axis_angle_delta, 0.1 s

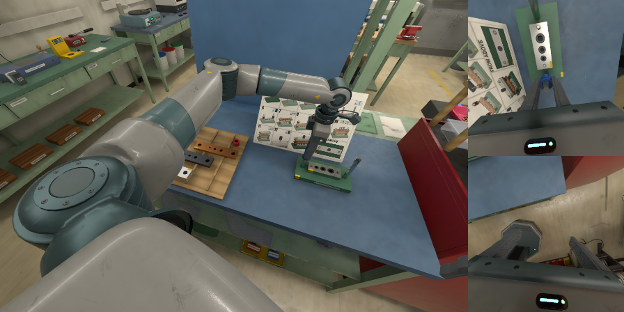R 439 -283 233, 0 0 -100, 0 -100 0, 128. L 673 157 110, 0 0 -100, -93 -38 0, 30. Base. Head 42 48. Camera 114 52 642, 49 45 -75, 67 -74 0

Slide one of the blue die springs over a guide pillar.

right position: 0.0 0.0 0.0
left position: -0.1 0.0 -4.4; rotation: -0.37 -0.91 0.20 0.2; gripper: 0.0
